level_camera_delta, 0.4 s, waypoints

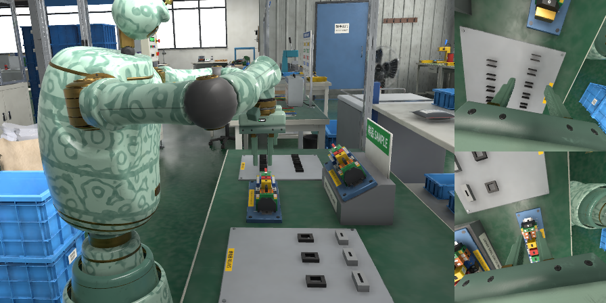R 81 277 944, 1 100 0, -100 1 8, 24. L 121 317 1313, 0 100 0, -100 0 8, 60. Base. Camera 427, -1 26 97, 100 3 0

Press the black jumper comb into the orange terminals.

R493471479500500501536 L500500500 B500500500
